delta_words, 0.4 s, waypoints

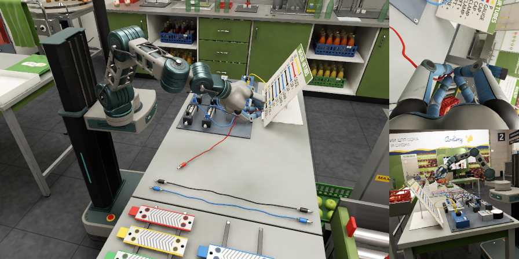R 214 491 803, 77 57 29, 63 -59 -51, 11, tips 0 -19 156, 11 0 152, 0 11 152, -19 0 156. Base. Camera 1584, 0 59 81, 100 1 0

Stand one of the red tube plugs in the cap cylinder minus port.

R left 50 up 50 away 70 ccw 4 tipleft 1 close 11t500508495i495500497m500495497r515500493 B500500500
